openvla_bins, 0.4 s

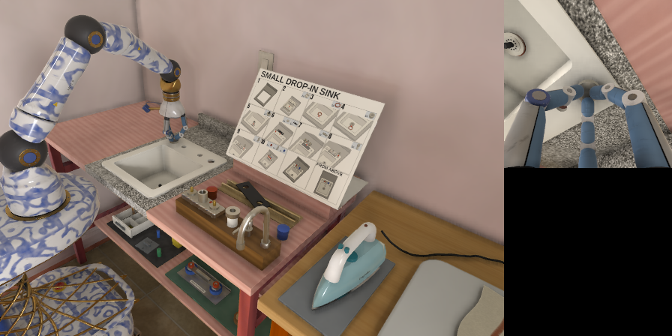R -298 -118 1314, -6 86 51, 32 -46 83, 9, tips 0 -15 144, 10 6 143, -9 5 143. Base. Camera 1340, 6 -86 -51

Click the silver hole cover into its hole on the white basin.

134 110 106 131 126 124 27 128 124 129 132 130 129 124 130 129 128 128 128
